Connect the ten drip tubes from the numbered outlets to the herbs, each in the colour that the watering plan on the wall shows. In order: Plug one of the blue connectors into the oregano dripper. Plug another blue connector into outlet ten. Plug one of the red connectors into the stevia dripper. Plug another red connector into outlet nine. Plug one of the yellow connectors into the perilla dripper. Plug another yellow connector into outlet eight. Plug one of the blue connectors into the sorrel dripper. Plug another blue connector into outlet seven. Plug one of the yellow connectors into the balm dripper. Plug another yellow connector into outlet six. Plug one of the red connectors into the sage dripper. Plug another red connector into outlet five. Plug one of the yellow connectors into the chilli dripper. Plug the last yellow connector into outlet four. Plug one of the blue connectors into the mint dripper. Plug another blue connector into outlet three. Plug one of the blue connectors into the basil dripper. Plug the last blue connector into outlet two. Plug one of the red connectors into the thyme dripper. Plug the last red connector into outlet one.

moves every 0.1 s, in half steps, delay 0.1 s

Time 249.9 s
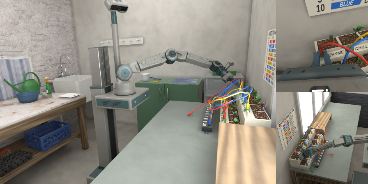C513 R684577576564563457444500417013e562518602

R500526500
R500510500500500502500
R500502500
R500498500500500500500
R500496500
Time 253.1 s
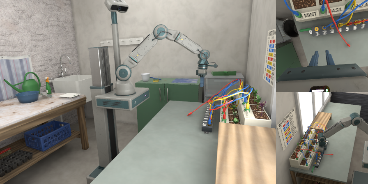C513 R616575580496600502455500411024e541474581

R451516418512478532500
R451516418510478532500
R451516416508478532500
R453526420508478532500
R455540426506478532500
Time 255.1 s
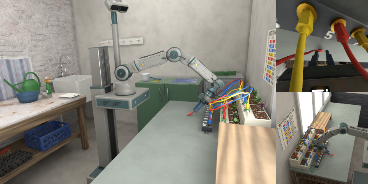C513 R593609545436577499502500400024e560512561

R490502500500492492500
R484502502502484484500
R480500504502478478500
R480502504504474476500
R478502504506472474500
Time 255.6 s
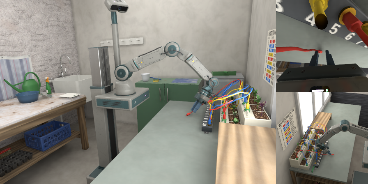C513 R589610546446584493513500401024e558504562

R478504506506472474500
R480508504506476476500
R484516504506482482500
R488522502504490490500
R494524500
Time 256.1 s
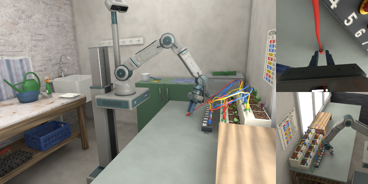C513 R584613547465593488533500406024e550490562

R500516500
hold
R500500500
R498500500500500500476
hold
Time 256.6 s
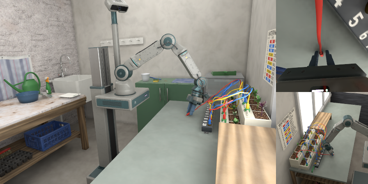C513 R584616547466593488534500406024e551491562

hold
hold
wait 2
R502470502502502496500
R508440506504506490500
R518430512506510480500
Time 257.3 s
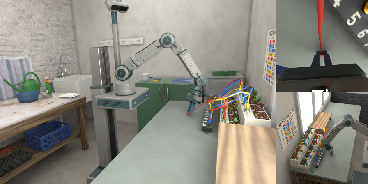C513 R584612547468594489533500406013e550489562

R528444522510514472500
R538458530510518468500
R544468536510518466500
R548478538508518466500
R550482538508516464500
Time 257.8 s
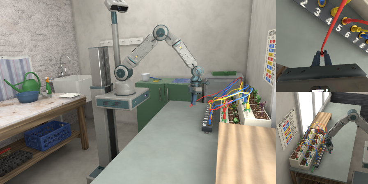C513 R593599554493600498520500402013e539476561

R550484540506516464500
R550486540506518464500
R552486540504518464500
R550486540504516464500
R550486542502516464500
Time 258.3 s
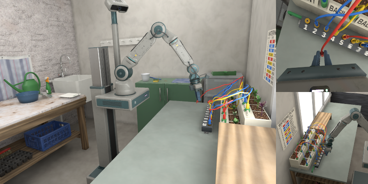C513 R607596564525597501504500400013e536471565

R550486540500518464500
R550488540498518464500
R552490540498516464500
R554496535496516464500
R556500529496518464500
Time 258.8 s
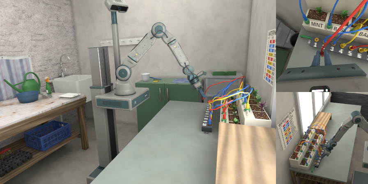C513 R620593574554584494489500401013e537471580

R558510523494518464500
R560520513494516466500
R558530503494512476500
R548534496496508486500
R528524494
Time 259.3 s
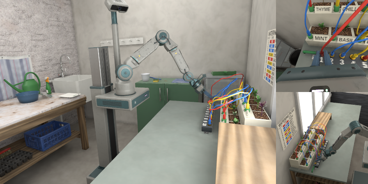C513 R635597578572567482476500403013e545483601

R510510496
hold
hold
hold
R500504500
R502506502
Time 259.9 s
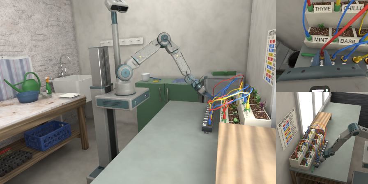C513 R638599578573566481475500403013e548487602

R502512502
R500516500
R500520500
R500522500500500502500
R500528500
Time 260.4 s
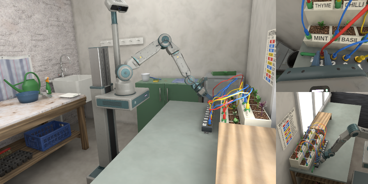C513 R638602578573566481475500403013e549490603

R500534500502500504500
R500530500502500506500
hold
R498512500500500504500
R496504500500500502500
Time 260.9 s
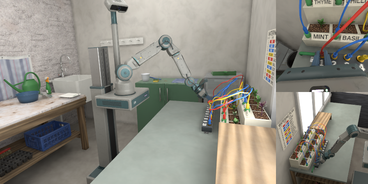C513 R638605578573565482475500403013e551492603

R496500500
R498498500500500500500
hold
hold
hold
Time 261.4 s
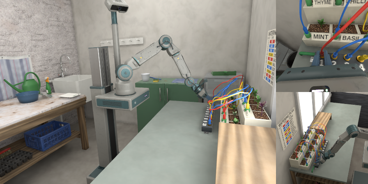C513 R638605578574565481475500403013e550492603

hold
R498500500500500502511
hold
R498500500
hold
R496498500
R480482504
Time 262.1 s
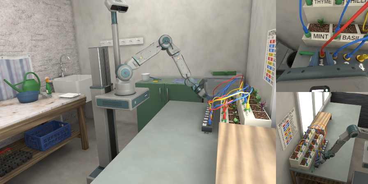C513 R638605578573566481475500403024e550491603

R460464508
R438448513502498508500
R426442513504494518500
R422438507506494524500
R420438503506494526500
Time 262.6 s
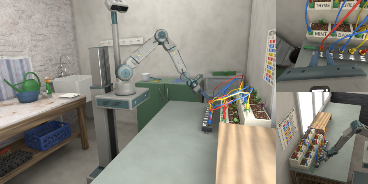C513 R627595580570570484477500403024e541479602

R420438503504492528500
R420436501504492528500
R420436499504494528500
R422440497504494528500
R434450499502494522500
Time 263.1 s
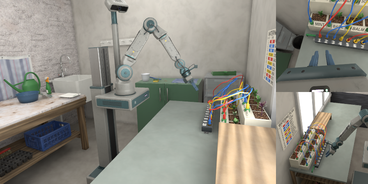C513 R606579581553585491483500401024e521460593

R452462498502496514500
R474480500
hold
hold
hold
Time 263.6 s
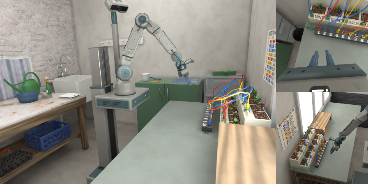C513 R595570581543590494486500401024e510453590

hold
hold
hold
hold
hold
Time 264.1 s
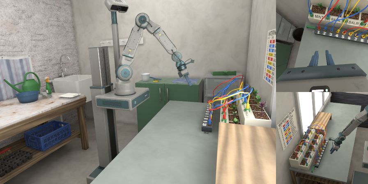C513 R595571581543590494486500401024e510453590

hold
hold
hold
hold
hold
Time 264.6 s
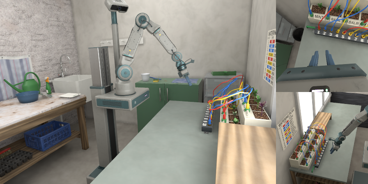C513 R595571581543590494486500401024e510453590

done
